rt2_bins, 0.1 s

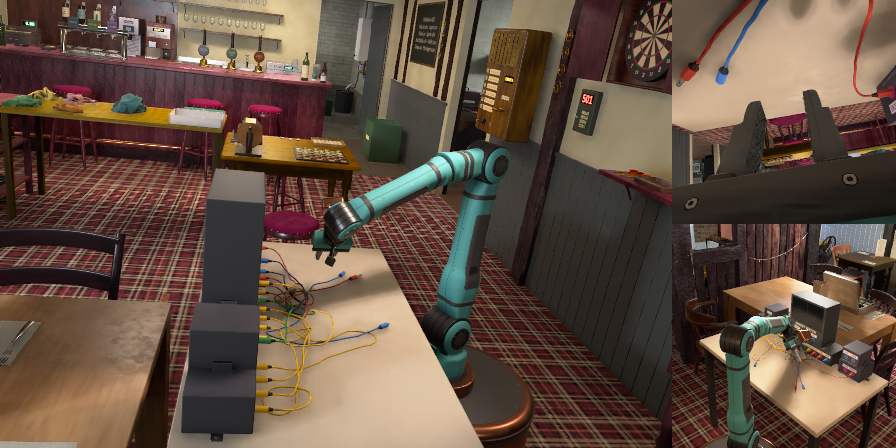R 527 -16 112, -5 -66 -75, 100 -9 0, 31. Camera 1056 1527 767, -32 -89 -32, -95 30 12

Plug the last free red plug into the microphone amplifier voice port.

0 121 125 125 129 127 113 183
